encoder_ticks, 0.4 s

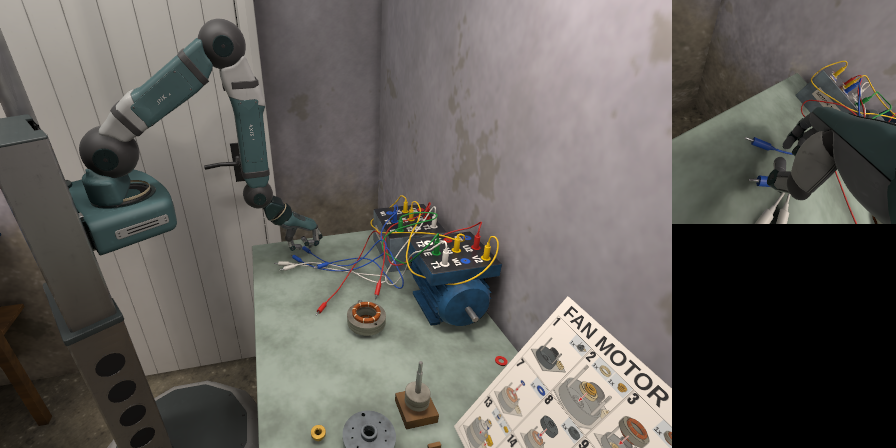R joints 24 47 134 -38 0, 451 -157 27, 0 0 -100, 91 -41 0, 8, tips 18 31 106, 18 64 108, 6 44 74. Torso joints 754. Base. Camera -112 -967 657, 56 67 -49, 75 -66 -3
2320,2588,3568,1613,2048,8,18,31,106,18,64,108,6,44,74,754,0,0,2048

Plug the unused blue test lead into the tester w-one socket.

2304,2609,3546,1613,2048,8,17,31,106,18,64,107,6,44,74,754,0,0,2048
